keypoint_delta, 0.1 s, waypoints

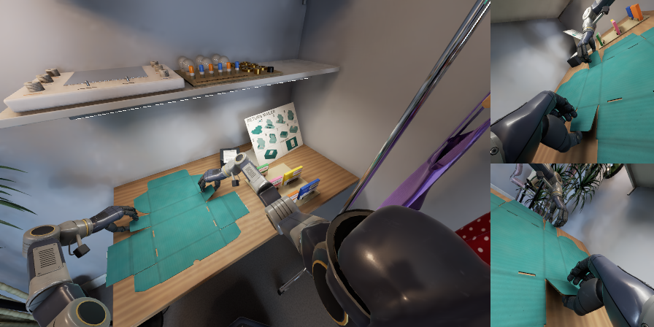R -182 619 535, -34 94 -2, -94 -34 -6, 26, tips 15 27 124, 21 67 125, 4 67 125, -12 68 122, -28 70 109. L -469 619 359, 17 94 29, -47 34 -81, 26, tips 15 -26 125, 21 -67 125, 4 -68 126, -12 -68 122, -28 -70 109. Base. Camera 651, 0 64 77, 100 0 0

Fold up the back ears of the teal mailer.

R470470480504501500496499500t499500500i500500500m500499500l500501500 L530470520502499504498501496t501500500i500500500m500500500l500500500 B500500500
